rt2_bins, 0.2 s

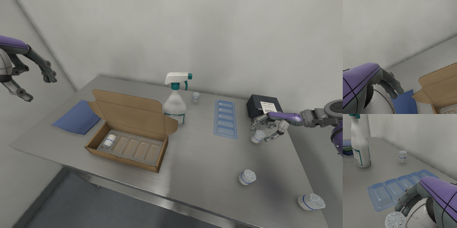R 475 -374 54, -26 46 -85, 87 49 0, 42, tips 15 18 124, 24 75 125, 6 76 126, -10 40 66. L 429 321 320, 0 0 -100, -100 0 0, 59, tips 15 -9 124, 23 -83 125, 6 -84 125, -10 -40 66. Base. Head 0 47. Camera 171 0 497, 68 0 -73, 0 -100 0

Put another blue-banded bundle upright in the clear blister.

0 128 128 128 128 128 128 164 128 130 128 128 126 128 128 126 128 128 128 128 128 128 128 128 128 128 98 128 128 128 128 128 128 128 128 128 128 128 128 128 128 128 128 128
